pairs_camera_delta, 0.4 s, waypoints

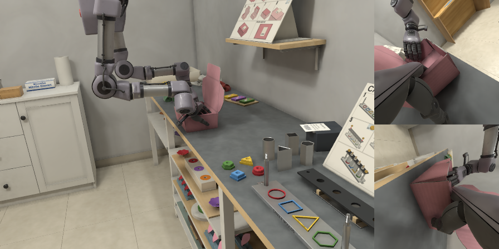R 89 -5 1459, 71 55 43, -25 -38 89, 18, tips 15 41 123, 23 75 125, 5 72 125, -13 70 122, -33 71 109. L 14 -59 1685, 19 93 33, -17 -30 94, 96, tips 15 12 123, 25 -100 126, 5 -106 125, -16 -106 122, -39 -101 104. Base. Camera 1318, -8 -94 -33

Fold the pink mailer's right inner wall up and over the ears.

R: position x=+0 y=-1 z=+0 rotation rx=+0.1 ry=+0.1 rz=+0.1 grip=-15 thumb thumb_x=+5 thumb_y=+23 thumb_z=-11 index index_x=-1 index_y=-12 index_z=-3 middle middle_x=+0 middle_y=-10 middle_z=-3 ring ring_x=+0 ring_y=-1 ring_z=+0 little little_x=+0 little_y=+0 little_z=+0 | L: position x=-1 y=+5 z=+3 rotation rx=+1.6 ry=-0.2 rz=+0.0 grip=-1 thumb thumb_x=+0 thumb_y=+0 thumb_z=+0 index index_x=-1 index_y=+6 index_z=+1 middle middle_x=+0 middle_y=+0 middle_z=+0 ring ring_x=+0 ring_y=+1 ring_z=+0 little little_x=+0 little_y=-1 little_z=+0 | base forward=+0 left=+0 turn_left=+0.0
